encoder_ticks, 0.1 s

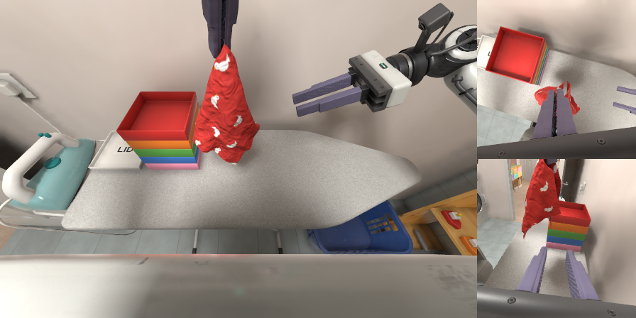R joints 56 59 -42 99 -49 73 121, 456 -141 1115, 0 92 -40, 100 0 0, 34. L joints 137 11 -93 87 -63 101 -81, 412 28 1248, 30 12 -95, 42 -91 1, 3. Torso joints 384. Base. Head 0 55. Camera 142 0 1342, 57 0 -82, 0 -100 0
2680,2722,1575,3170,1496,2880,3424,34,3610,2173,990,3033,1333,3203,1129,3,384,0,0,2048,2049,2673

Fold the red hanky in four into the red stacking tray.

2678,2725,1577,3171,1498,2882,3422,34,3595,2179,1005,3032,1308,3189,1051,6,384,0,0,2048,2048,2672
